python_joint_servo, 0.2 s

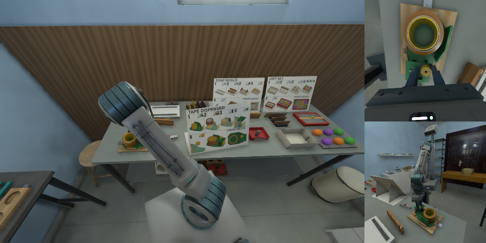R joints -35 43 -27 97 25 47 97, 580 147 88, -1 0 -100, 98 -18 -1, 33. Torso joints 519. Base. Head -25 46. Camera -3 116 732, 63 -29 -72, -42 -91 0
arm.servo_j([-0.603, 0.745, -0.466, 1.686, 0.434, 0.821, 1.690])
arm.gripper.move(0.033)
torso.move(0.519)
base.move(0.000, 0.000, 0.000)
head.move(-0.437, 0.801)

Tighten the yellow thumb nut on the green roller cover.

arm.servo_j([-0.518, 0.719, -0.343, 1.688, 0.328, 0.794, 1.289])
head.move(-0.440, 0.802)
